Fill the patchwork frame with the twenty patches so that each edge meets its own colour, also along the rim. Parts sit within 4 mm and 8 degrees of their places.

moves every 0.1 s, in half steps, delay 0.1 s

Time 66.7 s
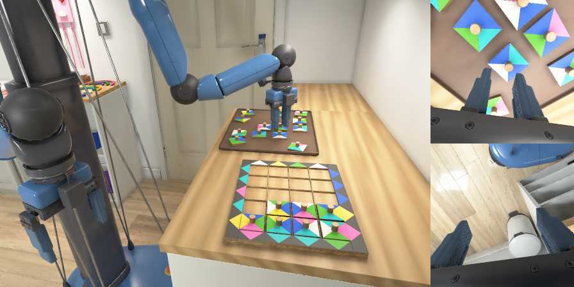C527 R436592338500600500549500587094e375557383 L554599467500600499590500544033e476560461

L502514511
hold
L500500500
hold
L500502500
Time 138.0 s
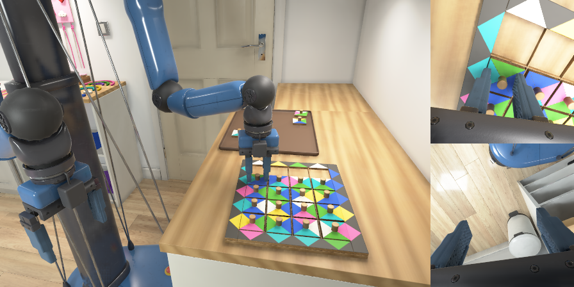C527 R436592338500600500549500587094e375557383 L525606399501600500600499496034e464562449

L501468502500498500500
L502466511500494500500
L505470523500488500500
L508480542500480500500
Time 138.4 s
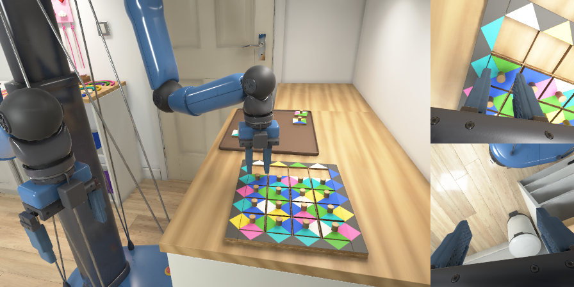C527 R436592338500600500549500587094e375557383 L526600401501600500600499500034e465561449

L513488562500470500500
L516494582500460500500
L519498597500452500500
L521500605501446502500
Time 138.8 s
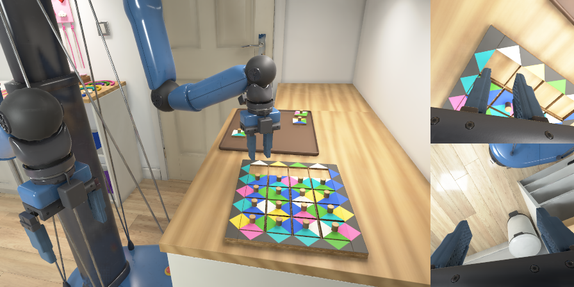C527 R436592338500600500549500587094e375557383 L529598416501600500597499526034e462562453

L523500608501444502500
L523500611502444499500
L524500613502444499500
L524500613502444499500
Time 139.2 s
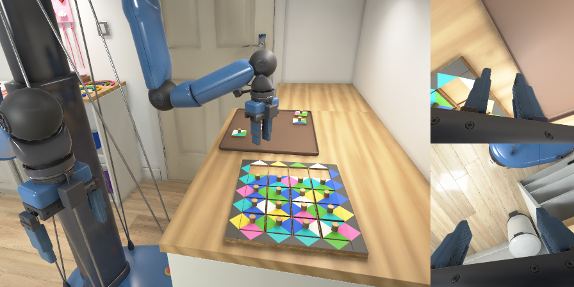C527 R436592338500600500549500587094e375557383 L534598441500600500577500564034e459563457

L523500611503444501500
L523500611503444501500
L524500610502444499500
L523500604502448499500
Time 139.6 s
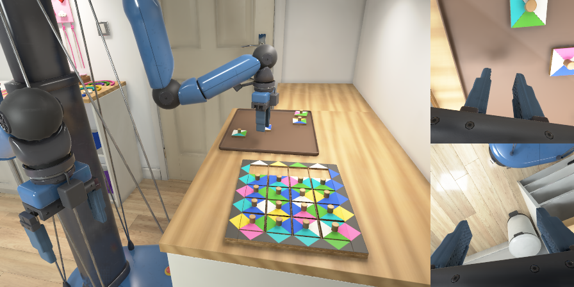C527 R436592338500600500549500587094e375557383 L539598465500600500543500590034e462562459

L521500598500452500500
L517504579500462500500
L514508560503470501500
L510514539503480501500
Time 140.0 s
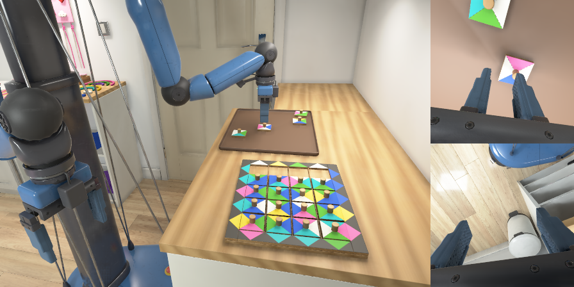C527 R436592338500600500549500587094e375557383 L543599485500600500511500599034e468561463

L507520522502490499500
L504514510502496499500
L499504503
hold
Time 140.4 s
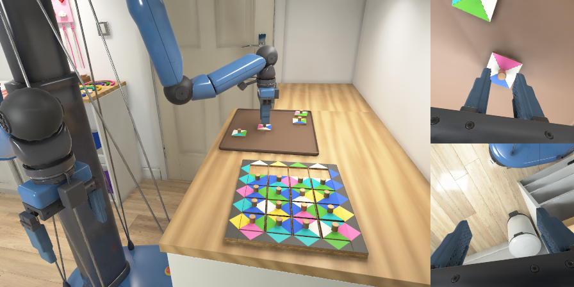C527 R436592338500600500549500587094e375557383 L544602489500600501503499600034e470561465

hold
L499516498
L499530498
L500528500
L500516500500500500473
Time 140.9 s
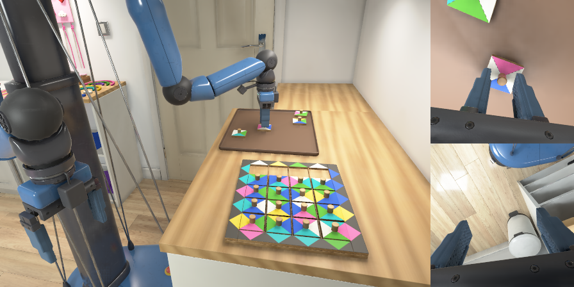C527 R436592338500600500549500587094e375557383 L544606489500600501503499600034e469561465

L500506500
hold
hold
hold
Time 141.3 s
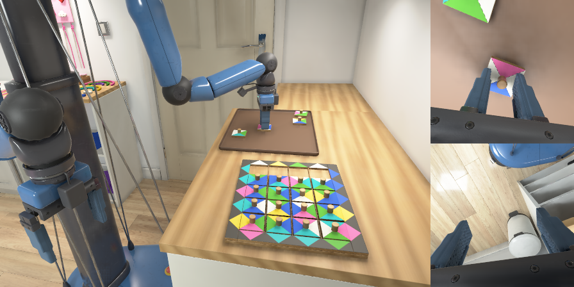C527 R436592338500600500549500587094e375557383 L544607489500600501503499600031e469561464

hold
hold
hold
L500498500
L500480500
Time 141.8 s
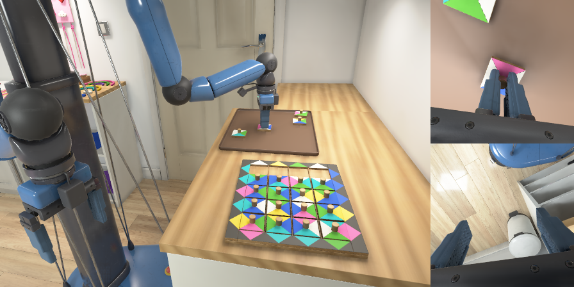C527 R436592338500600500549500587094e375557383 L544607489500600501503499600012e469561464

L501462497
L502458489
L506464475
L513474454
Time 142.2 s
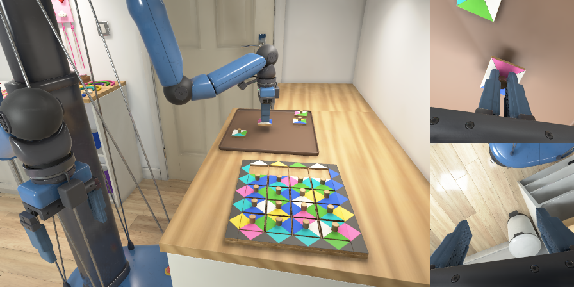C527 R436592338500600500549500587094e375557383 L545600487500600501503499600012e470561465

L521484432500498500500
L526494410
L528498395
L532500385
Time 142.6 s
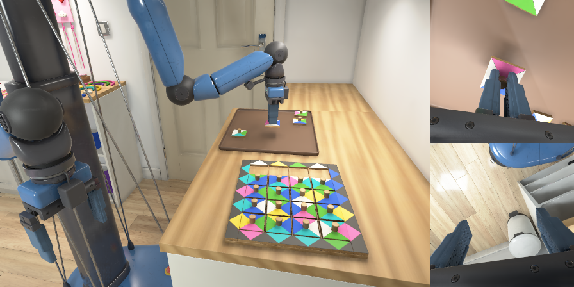C527 R436592338500600500549500587094e375557383 L549597470500600502503498600012e473561462

L533500380497498499500
L535500379
L535500379
L535500379
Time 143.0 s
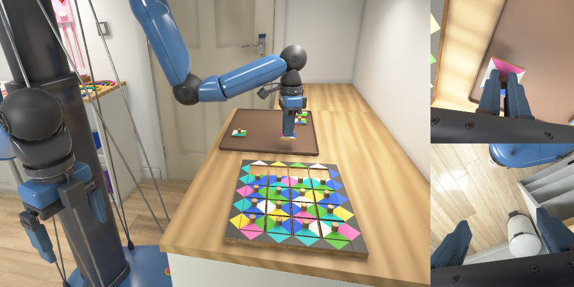C527 R436592338500600500549500587094e375557383 L557597444500600501502499600012e479559456

L535500379500498500500
L532500385
L531500395497498499500
L525504413
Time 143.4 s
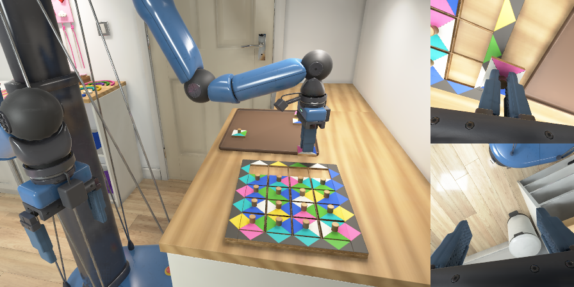C527 R436592338500600500549500587094e375557383 L564597418500600502501498600012e489554446

L518510434
L512524459
L509532477
L504522491
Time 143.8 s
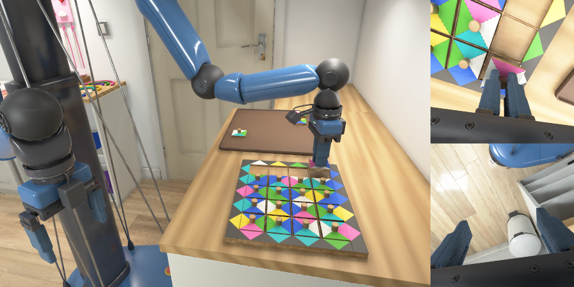C527 R436592338500600500549500587094e375557383 L567601405500600501500499600012e495549439

L501506497
hold
hold
L498506501
L499512503
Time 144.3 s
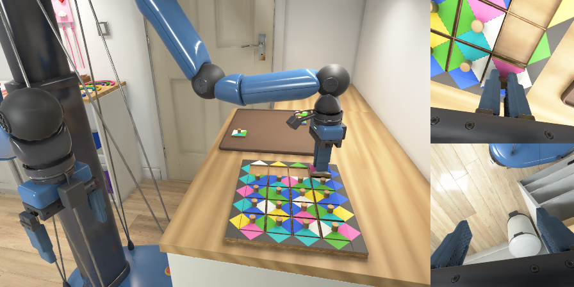C527 R436592338500600500549500587094e375557383 L568603404500600500500500600012e496549438

L502510503
L504504502
L503504501
L500506500
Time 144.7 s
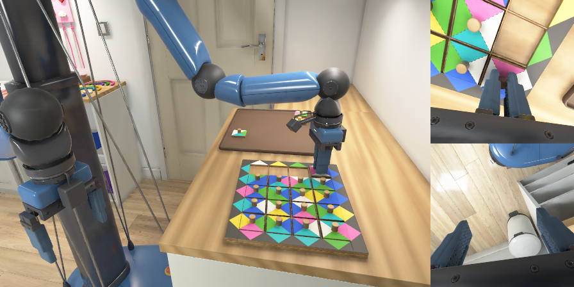C527 R436592338500600500549500587094e375557383 L568605405500600500500500600012e496549438

L500506500
L500504500500500500521
hold
hold
hold
